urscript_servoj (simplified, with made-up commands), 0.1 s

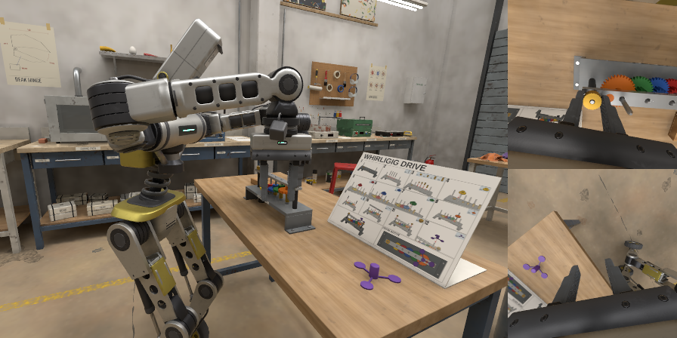R joints 110 51 -99 80 -79 99 -83, 499 -321 246, 0 0 -100, -93 -37 0, 43. L joints 102 24 -100 85 -79 86 -87, 487 85 167, 0 0 -100, -55 83 0, 29. Torso joints 405. Base. Camera 592 -812 407, -27 94 -22, 96 29 2
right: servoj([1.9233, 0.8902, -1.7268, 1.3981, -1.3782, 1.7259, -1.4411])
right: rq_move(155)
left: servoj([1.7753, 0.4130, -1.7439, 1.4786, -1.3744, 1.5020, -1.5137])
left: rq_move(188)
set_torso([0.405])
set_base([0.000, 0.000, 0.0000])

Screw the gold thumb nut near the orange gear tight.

right: servoj([1.9214, 0.8911, -1.7273, 1.3989, -1.3789, 1.7238, -1.4411])
left: servoj([1.7631, 0.4143, -1.7294, 1.4798, -1.3879, 1.5106, -2.0246])
left: rq_move(255)
set_torso([0.406])
set_base([0.000, 0.000, 0.0003])
